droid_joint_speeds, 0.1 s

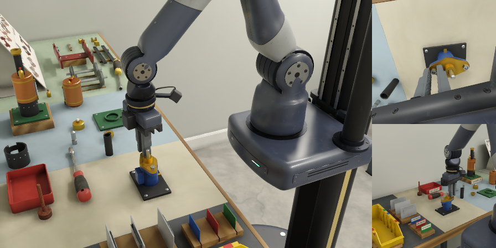R joints 5 33 106 0 42 165, 430 -32 946, 0 0 -100, -17 99 0, 14. Torso joints 563. Base. Camera 667 758 1519, -35 -78 -52, -91 40 0

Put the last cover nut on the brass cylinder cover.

[-0.01, -0.01, 0.01, 0.00, 0.01, 0.06, 0.78, 0.000, 0.000, 0.000, 0.00]
